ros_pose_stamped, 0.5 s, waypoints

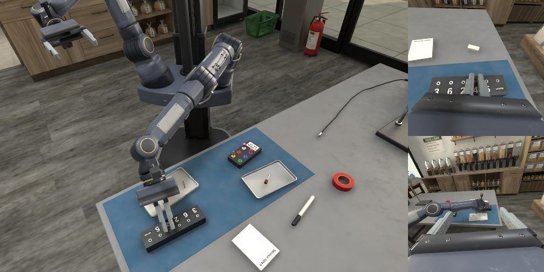R 443 -247 378, 64 74 -22, 75 -66 -3, 110. L 828 90 50, 69 38 -61, 48 -88 0, 8. Camera 1159 259 701, -73 -12 -68, -12 99 -4
right_pose: {position: {x: 0.4433, y: -0.2467, z: 0.3775}, orientation: {x: -0.714, y: -0.316, z: -0.564, w: 0.268}}
right_gripper: {position: 0.1100}
left_pose: {position: {x: 0.8278, y: 0.0899, z: 0.0495}, orientation: {x: -0.870, y: -0.223, z: -0.426, w: 0.111}}
left_gripper: {position: 0.0084}

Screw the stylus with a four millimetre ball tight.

right_pose: {position: {x: 0.4432, y: -0.2463, z: 0.3777}, orientation: {x: -0.714, y: -0.317, z: -0.565, w: 0.268}}
left_pose: {position: {x: 0.8266, y: 0.0906, z: 0.0482}, orientation: {x: -0.869, y: -0.228, z: -0.425, w: 0.111}}
left_gripper: {position: 0.0054}
